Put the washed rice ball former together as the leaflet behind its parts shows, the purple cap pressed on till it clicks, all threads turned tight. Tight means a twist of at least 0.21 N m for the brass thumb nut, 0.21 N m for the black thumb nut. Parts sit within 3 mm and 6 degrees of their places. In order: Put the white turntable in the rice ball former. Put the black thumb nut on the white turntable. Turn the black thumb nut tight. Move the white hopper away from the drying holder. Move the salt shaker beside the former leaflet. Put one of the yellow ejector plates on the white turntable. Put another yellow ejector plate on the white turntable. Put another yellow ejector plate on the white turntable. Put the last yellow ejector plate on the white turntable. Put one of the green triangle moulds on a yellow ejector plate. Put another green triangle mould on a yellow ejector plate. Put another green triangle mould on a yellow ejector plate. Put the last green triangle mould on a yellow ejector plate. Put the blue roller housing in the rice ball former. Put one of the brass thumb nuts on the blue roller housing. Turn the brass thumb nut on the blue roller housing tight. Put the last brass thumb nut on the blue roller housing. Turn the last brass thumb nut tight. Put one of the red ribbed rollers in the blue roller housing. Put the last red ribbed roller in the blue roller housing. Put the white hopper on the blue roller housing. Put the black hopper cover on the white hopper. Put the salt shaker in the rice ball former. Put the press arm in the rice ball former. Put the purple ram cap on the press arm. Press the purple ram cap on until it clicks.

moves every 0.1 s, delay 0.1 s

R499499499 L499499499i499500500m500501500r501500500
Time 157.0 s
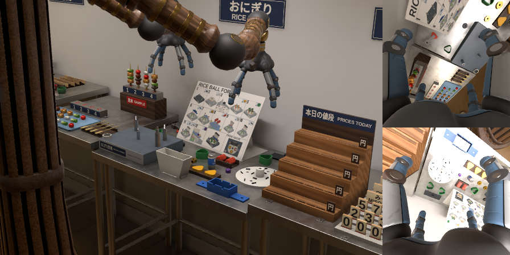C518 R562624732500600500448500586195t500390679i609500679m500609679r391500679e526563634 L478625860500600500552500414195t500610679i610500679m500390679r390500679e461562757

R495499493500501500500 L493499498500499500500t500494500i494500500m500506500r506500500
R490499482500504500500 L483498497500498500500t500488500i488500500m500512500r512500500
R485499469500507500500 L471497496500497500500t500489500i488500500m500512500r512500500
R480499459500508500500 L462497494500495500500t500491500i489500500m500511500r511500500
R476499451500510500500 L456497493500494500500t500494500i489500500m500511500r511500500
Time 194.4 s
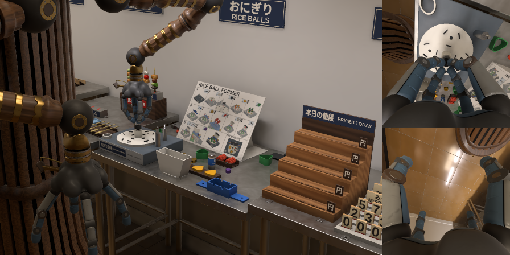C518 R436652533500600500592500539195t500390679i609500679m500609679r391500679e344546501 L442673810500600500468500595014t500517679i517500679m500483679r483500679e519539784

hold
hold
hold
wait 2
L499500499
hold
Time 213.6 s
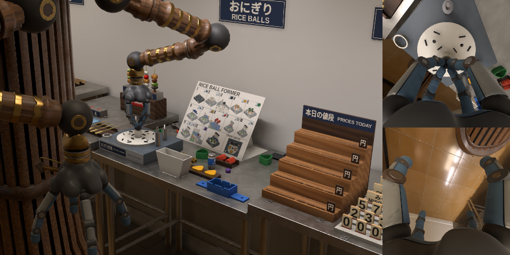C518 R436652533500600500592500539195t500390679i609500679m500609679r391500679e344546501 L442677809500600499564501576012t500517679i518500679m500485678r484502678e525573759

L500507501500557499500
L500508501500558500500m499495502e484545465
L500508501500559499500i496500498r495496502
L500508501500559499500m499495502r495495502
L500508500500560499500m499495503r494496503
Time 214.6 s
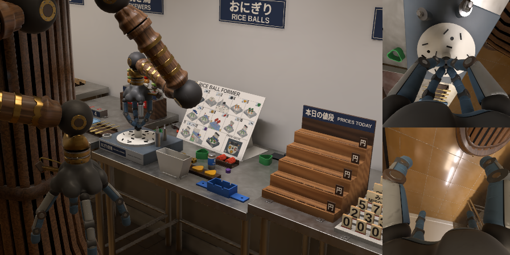C518 R436652533500600500592500539195t500390679i609500679m500609679r391500679e344546501 L442677809499600501523501403013t500517679i518499679m500483679r484500678e498620722

L499508501498560499500r494497503
L499508501498560499500
L499508500498560499500i495501498r494497503
L499508500498559499500
L500508501498556500500m500495503r494498503
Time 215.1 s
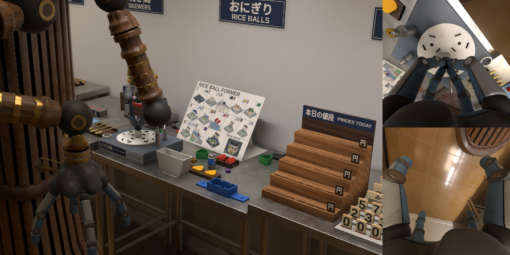C518 R436652533500600500592500539195t500390679i609500679m500609679r391500679e344546501 L442677809500600501422500437014t500517679i517500678m499483679r483499679e470634713

L500504501498537500500
L500499501i502500501
L500498501499485500500i504499502
L501499501500460500500m501497502r500501500
L501499500500447500500m501502498r504502498
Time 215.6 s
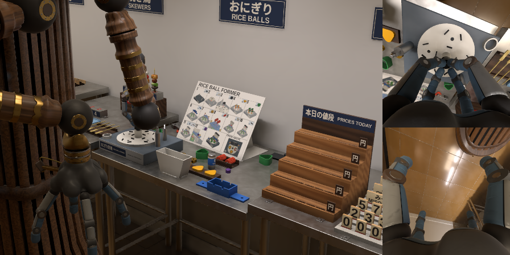C518 R436652533500600500592500539195t500390679i609500679m500609679r391500679e344546501 L441676809500600500410500456018t500517679i515500678m499479681r478497681e460638712

L500499500499444500500m501504497
L499500501500460500500r504502498
L499501502500484501500m500502499
hold
L499500501
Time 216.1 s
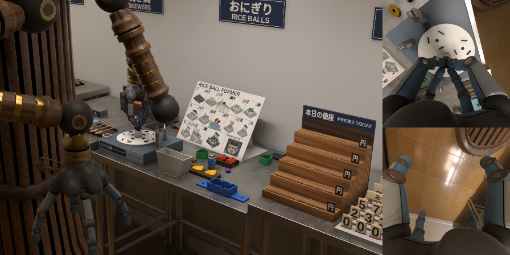C518 R436652533500600500592500539195t500390679i609500679m500609679r391500679e344546501 L442676809500600500458500409014t500517679i517500679m500483679r483500679e477632716

L500500500500500500500
L500501500500483500500e520491505
L500501501500459500500
L500500501500445500500
L500500502500442500500
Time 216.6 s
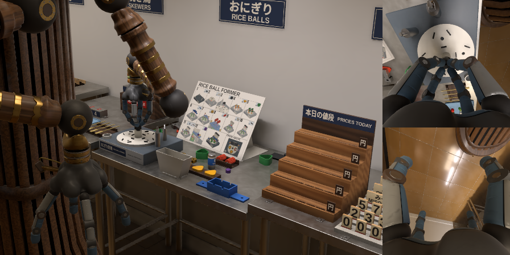C518 R436652533500600500592500539195t500390679i609500679m500609679r391500679e344546501 L442676809500600500498500400014t500517679i517500679m500483679r483500679e486628718

L499500501500442501500
L499500501500442501500
L499500500500442501500
L499500501500442501500
L499501500499442501500
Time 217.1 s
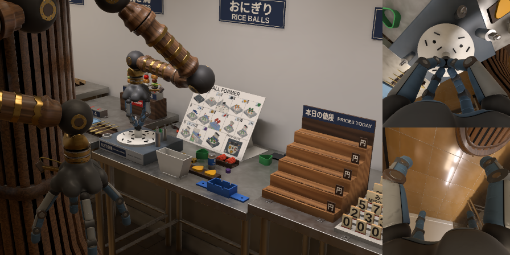C518 R436652533500600500592500539195t500390679i609500679m500609679r391500679e344546501 L442676809501600500589499455014t500517679i517500679m500483679r483500679e510608732

L499500500499442501500e527455533
L499500500500443501500
L499500501500445501500
L499500501500445501500
L500500500500445501500e509457530
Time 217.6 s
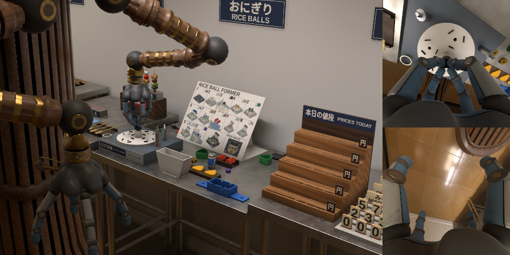C518 R436652533500600500592500539195t500390679i609500679m500609679r391500679e344546501 L442676809501600500580500559014t500517679i517500679m500483679r483500679e523584750

L500499500500445501500
L499499500500445500500
L499500500500446500500
L499500501499446501500
L499500501499445501500e492461531
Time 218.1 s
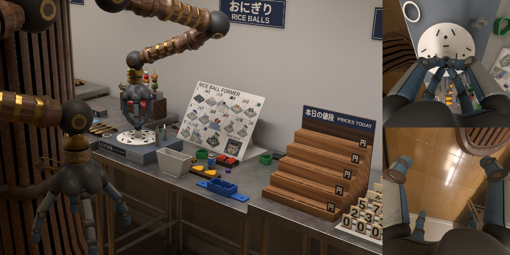C518 R436652533500600500592500539195t500390679i609500679m500609679r391500679e344546501 L442676809501600500487500599014t500517679i517500679m500483679r483500679e525562768

L499502500500445500500
L499504500500459500500
L500506500499502500500
L500508500499540501500
L499508500500554501500
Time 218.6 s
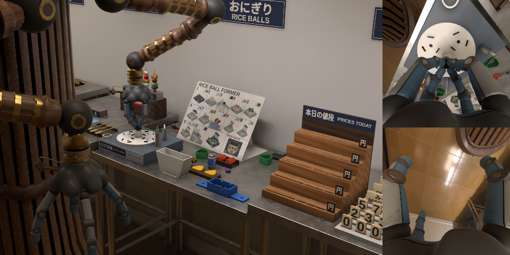C518 R436652533500600500592500539195t500390679i609500679m500609679r391500679e344546501 L442677809501600500442501582013t500517679i517500679m500484678r485501678e522549779

L499507500500557500500r498498501e507543467
L499507500500557500500m500498502r497497502e504543467
L498507501500557500500i499500499e501545465
L499507501500557500500m501497502e498545464
L499507501500557500500m501496503r496496503
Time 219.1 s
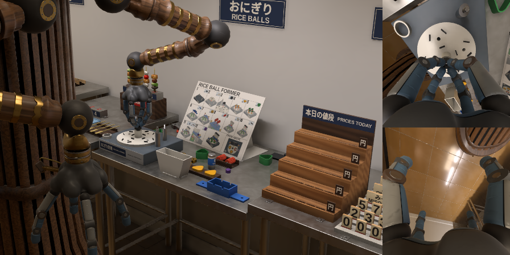C518 R436652533500600500592500539195t500390679i609500679m500609679r391500679e344546501 L442677809500600499543501590012t500517679i517500679m499485678r485502678e525570762

L500507501500558499500r496495503
L500507501501559499500i499500500r495495503
L500507501501560499500m501495503r494495503
L500508501500560499500r494495503
L500508501500560499500m501494503
